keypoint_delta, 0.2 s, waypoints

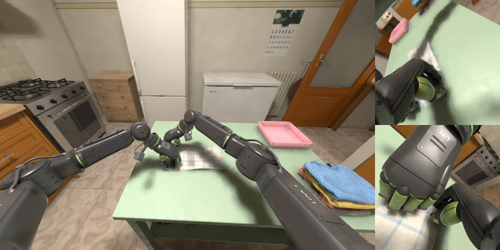R -79 493 464, 1 100 2, -100 1 4, 17, tips 15 29 124, 21 62 126, 4 61 125, -13 61 122, -28 64 109. L -78 493 363, -1 100 0, -100 -1 -3, 18, tips 15 -30 125, 21 -64 125, 4 -62 125, -12 -62 122, -28 -63 109. Base. Camera 1309, 0 58 81, 100 0 0

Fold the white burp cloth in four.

R501506500491499500512499499t500505500i500492499m500495500r500495500l500495500 L500504500506500500489500499t500496500i500505500m500505500r500505500l501505500 B500500500
